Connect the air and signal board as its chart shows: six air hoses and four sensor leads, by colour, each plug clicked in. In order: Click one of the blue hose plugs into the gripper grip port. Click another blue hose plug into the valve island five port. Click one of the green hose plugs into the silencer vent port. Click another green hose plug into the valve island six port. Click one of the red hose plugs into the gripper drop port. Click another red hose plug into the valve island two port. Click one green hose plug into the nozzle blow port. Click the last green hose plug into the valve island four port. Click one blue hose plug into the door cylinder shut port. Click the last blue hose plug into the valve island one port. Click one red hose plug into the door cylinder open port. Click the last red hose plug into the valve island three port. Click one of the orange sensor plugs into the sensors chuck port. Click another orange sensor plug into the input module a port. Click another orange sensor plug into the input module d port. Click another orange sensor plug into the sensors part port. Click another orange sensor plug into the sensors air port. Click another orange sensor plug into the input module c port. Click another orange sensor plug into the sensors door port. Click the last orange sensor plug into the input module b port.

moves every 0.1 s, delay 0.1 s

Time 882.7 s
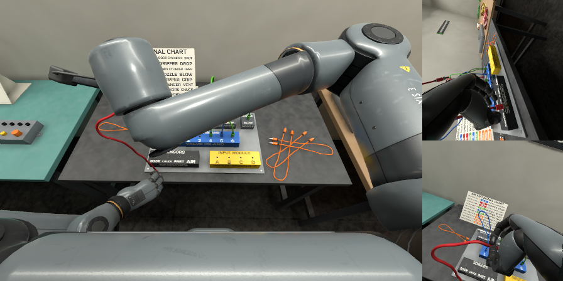C557 R457578325466594504511500599000t518535608i524552609m506545563r486543556e560542317 L443646301477573564408505461024t517474624i525433625m506433625r486432621e371546258 E500557

R501511512
R501508515
R500505516
R500502517e504497500
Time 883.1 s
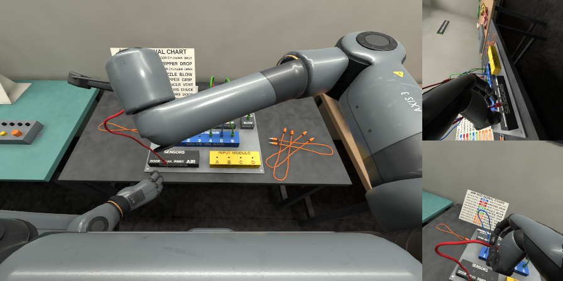C557 R457583330465594504511500599000t518535608i524552609m506545563r486543556e561545317 L443646301477573564408505461024t517474624i525433625m506433625r486432621e371546258 E500557

R501500516
R501500514
R501500511 L501499505
R500500510501500500500 L501497515
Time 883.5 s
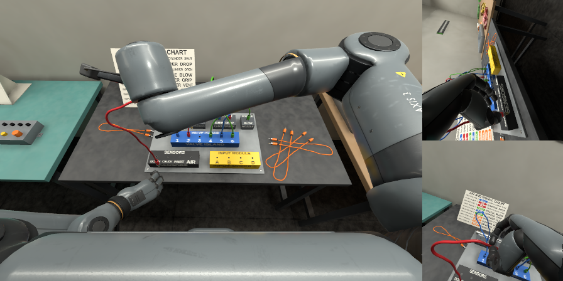C557 R457584337465594504511500599000t518535608i524552609m506545563r486543556e562545317 L442647301477573564408505461024t517474624i525433625m506433625r486432621e371547258 E500557

R500500510 L500496523
R500500508 L500495526
R500500505 L501495524
R500500502 L501497519
